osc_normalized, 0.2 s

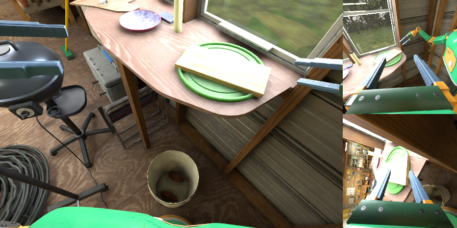R 501 -297 1049, 73 48 -48, -21 -51 -83, 52. L 327 204 1198, 35 -92 -18, -93 -35 -3, 80. Camera 125 8 1344, 57 6 -82, 11 -99 0

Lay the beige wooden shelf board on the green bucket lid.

done
